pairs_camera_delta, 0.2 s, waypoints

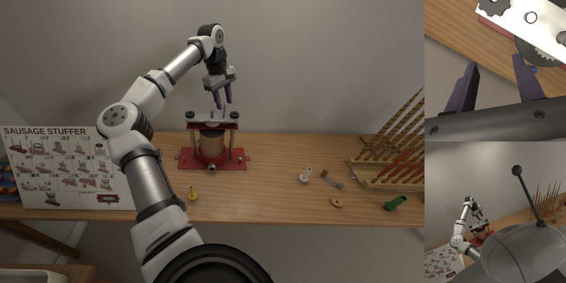R 46 -146 658, 22 74 64, -77 54 -35, 41. Base. Camera 615, 0 -71 -70

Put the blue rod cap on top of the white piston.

position x=-41 y=-1 z=+28 rotation rx=-4.0 ry=-9.6 rz=-10.2 | base forward=+0 left=+0 turn_left=+0.0
